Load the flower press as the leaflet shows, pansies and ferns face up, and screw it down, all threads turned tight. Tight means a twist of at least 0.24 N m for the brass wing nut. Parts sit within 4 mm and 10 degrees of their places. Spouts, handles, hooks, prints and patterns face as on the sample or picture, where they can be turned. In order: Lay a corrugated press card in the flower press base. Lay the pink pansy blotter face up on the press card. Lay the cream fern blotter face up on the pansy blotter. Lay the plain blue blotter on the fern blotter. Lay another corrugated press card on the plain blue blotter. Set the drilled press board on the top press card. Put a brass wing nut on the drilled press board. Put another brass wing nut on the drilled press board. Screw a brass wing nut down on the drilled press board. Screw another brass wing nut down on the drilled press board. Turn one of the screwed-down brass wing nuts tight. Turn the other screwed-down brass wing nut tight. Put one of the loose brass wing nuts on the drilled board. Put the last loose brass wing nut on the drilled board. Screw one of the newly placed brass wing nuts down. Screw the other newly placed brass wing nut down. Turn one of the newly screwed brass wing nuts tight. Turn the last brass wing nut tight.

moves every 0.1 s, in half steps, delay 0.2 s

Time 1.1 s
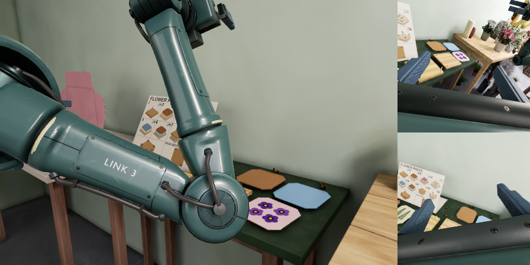C514 R502490415535518592590466472110e501548338 L396531467599507493494481402110e312583428

hold
R500506500 L500506500
R500518500e500518500 L500518500e500518500
R500528500e501528501 L500528500e499530504
R500526500e503526503 L500526500e500530506
R500514500 L500514500e500516503
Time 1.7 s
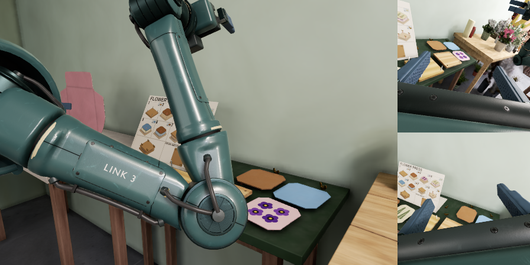C514 R502493415535518592590466472110e501550338 L396534467599507492494481402110e312584428

hold
hold
hold
hold
R509512508497502506460 L509510514497498506460
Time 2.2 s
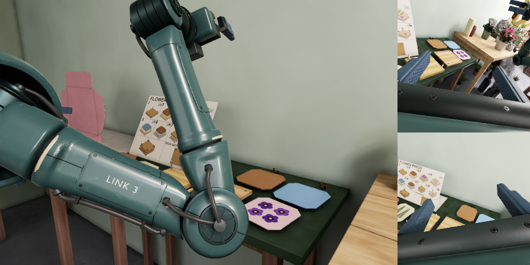C514 R502495415535518592590466472110e501553338 L396536467600507493494482402110e312588429

R517524516492504512460 L518524531495496511460
R529540527488508519460 L531540551491492516460
R538552536485510525460 L540552565488490522460
R539562540482510527460 L550560569487490526460e510484562
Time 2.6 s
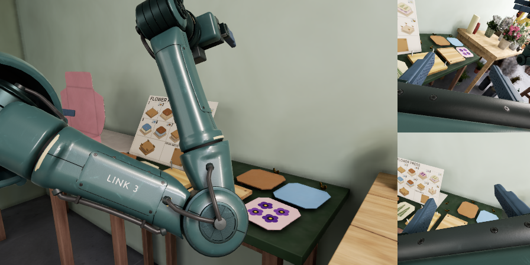C514 R505499417536524590591470471097e501553339 L399540472599512494497478402091e312587431

R535570541480510530460 L559564569487488529460e522484567
R527576542480512530463 L567562563485486530500e533482570
R520580540481512529500 L574560556485486530500e546484568
R511582541481512529500 L579558544485486530500e560486565
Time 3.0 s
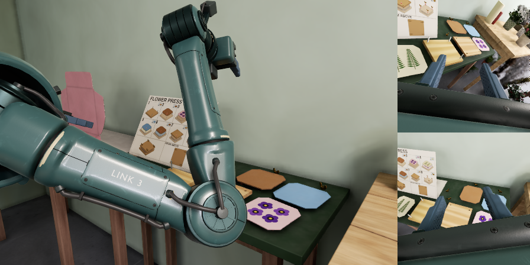C514 R513513426536544582593486467061e501554342 L411554486595532500510469405055e314584445

R504586539480512530500 L584556533484486532500e574486559
R495588537481512532500 L587552519484486532500e585488550
R487590534483510530500 L588546506484486532500e595488540
R480592533481510529500e487516523 L589542490484486532500e601486529
